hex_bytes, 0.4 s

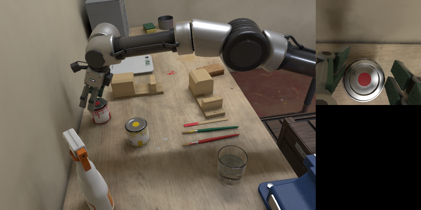R -284 508 707, -42 91 8, 18 0 98, 70. Camera 608, -6 62 78, 100 9 0

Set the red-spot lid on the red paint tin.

7EE8058147FB7F57FD3D2
